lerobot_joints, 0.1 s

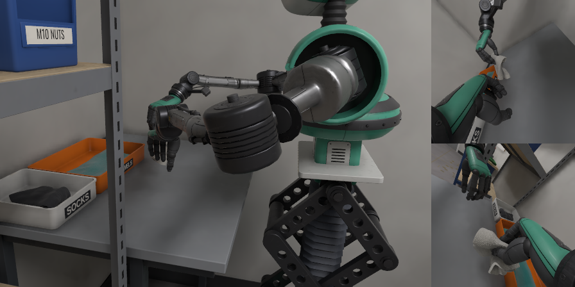R joints 58 53 -59 101 92 -49 -31, 516 -111 153, 12 19 -97, 43 87 22, 5, tips 23 28 125, 21 50 126, 4 46 125, -13 47 122, -28 49 109. L joints 67 64 -81 122 77 -33 -6, 419 75 131, 12 -20 -97, -46 86 -23, 33, tips 15 -23 124, 21 -71 126, 5 -71 125, -12 -71 121, -28 -73 109. Torso joints 308. Base. Camera 106 942 470, 20 -94 -29, -97 -22 5
{"right_j1.pos": 57.8, "right_j2.pos": 53.2, "right_j3.pos": -59.4, "right_j4.pos": 100.6, "right_j5.pos": 91.8, "right_j6.pos": -48.5, "right_j7.pos": -30.8, "right_grip.pos": 6, "right_thumb_x.pos": 23.5, "right_thumb_y.pos": 27.6, "right_thumb_z.pos": 125.3, "right_index_x.pos": 21.1, "right_index_y.pos": 49.9, "right_index_z.pos": 125.5, "right_middle_x.pos": 4.4, "right_middle_y.pos": 46.3, "right_middle_z.pos": 125.0, "right_ring_x.pos": -12.9, "right_ring_y.pos": 46.9, "right_ring_z.pos": 121.9, "right_little_x.pos": -27.9, "right_little_y.pos": 49.0, "right_little_z.pos": 109.3, "left_j1.pos": 66.6, "left_j2.pos": 64.5, "left_j3.pos": -80.9, "left_j4.pos": 122.4, "left_j5.pos": 76.6, "left_j6.pos": -32.8, "left_j7.pos": -6.5, "left_grip.pos": 34, "left_thumb_x.pos": 15.5, "left_thumb_y.pos": -23.2, "left_thumb_z.pos": 124.4, "left_index_x.pos": 20.9, "left_index_y.pos": -70.6, "left_index_z.pos": 125.7, "left_middle_x.pos": 4.5, "left_middle_y.pos": -70.9, "left_middle_z.pos": 125.3, "left_ring_x.pos": -12.2, "left_ring_y.pos": -71.3, "left_ring_z.pos": 121.4, "left_little_x.pos": -27.6, "left_little_y.pos": -72.6, "left_little_z.pos": 109.0, "t1.pos": 307.6, "forward.pos": 0.0, "left.pos": 0.0, "turn_left.pos": 0.0}

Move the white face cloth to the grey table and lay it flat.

{"right_j1.pos": 53.9, "right_j2.pos": 54.2, "right_j3.pos": -57.4, "right_j4.pos": 101.0, "right_j5.pos": 100.6, "right_j6.pos": -51.3, "right_j7.pos": -43.8, "right_grip.pos": 1, "right_thumb_x.pos": 20.8, "right_thumb_y.pos": 72.5, "right_thumb_z.pos": 104.4, "right_index_x.pos": 18.1, "right_index_y.pos": 26.4, "right_index_z.pos": 114.0, "right_middle_x.pos": 5.1, "right_middle_y.pos": 36.6, "right_middle_z.pos": 118.9, "right_ring_x.pos": -12.8, "right_ring_y.pos": 47.4, "right_ring_z.pos": 121.9, "right_little_x.pos": -27.9, "right_little_y.pos": 49.3, "right_little_z.pos": 109.3, "left_j1.pos": 66.6, "left_j2.pos": 64.5, "left_j3.pos": -80.9, "left_j4.pos": 122.5, "left_j5.pos": 76.4, "left_j6.pos": -32.9, "left_j7.pos": -6.3, "left_grip.pos": 34, "left_thumb_x.pos": 15.4, "left_thumb_y.pos": -22.4, "left_thumb_z.pos": 124.1, "left_index_x.pos": 21.0, "left_index_y.pos": -70.8, "left_index_z.pos": 125.8, "left_middle_x.pos": 4.3, "left_middle_y.pos": -71.3, "left_middle_z.pos": 124.5, "left_ring_x.pos": -12.2, "left_ring_y.pos": -71.5, "left_ring_z.pos": 121.4, "left_little_x.pos": -27.7, "left_little_y.pos": -72.8, "left_little_z.pos": 109.0, "t1.pos": 307.6, "forward.pos": 0.0, "left.pos": 0.0, "turn_left.pos": 0.0}
